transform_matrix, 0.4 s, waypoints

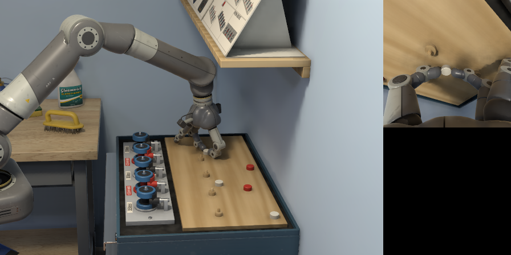R 749 35 17, 14 5 -99, -16 99 3, 20, tips 0 -25 158, 30 122 159, 0 19 159, -30 122 159. Base. Camera -168 -1582 799, 44 83 -35, 89 -46 2
matrix: -0.978 -0.161 0.136 0.749 -0.155 0.987 0.050 0.035 -0.142 0.028 -0.989 0.017; gripper: 0.020; thumb: 0.000 -0.025 0.158; index: 0.030 0.122 0.159; middle: 0.000 0.019 0.159; ring: -0.030 0.122 0.159
base: 0.000 0.000 0.000

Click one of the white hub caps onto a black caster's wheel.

matrix: -0.978 -0.159 0.133 0.749 -0.154 0.987 0.049 0.035 -0.139 0.027 -0.990 0.017; gripper: 0.005; thumb: 0.000 -0.022 0.156; index: 0.030 0.112 0.168; middle: 0.000 0.014 0.158; ring: -0.030 0.110 0.168
